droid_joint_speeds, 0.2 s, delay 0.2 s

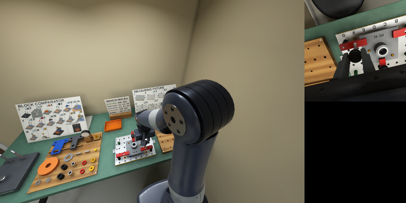R joints -15 18 113 0 49 -167, 369 85 116, 1 0 -100, -4 100 0, 27. Torso joints 545. Base. Camera 24 132 706, 76 -20 -61, -25 -97 0

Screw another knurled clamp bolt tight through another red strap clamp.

[-0.02, 0.07, 0.04, 0.00, -0.10, 0.02, 1.00, 0.000, 0.000, 0.000, 0.00]
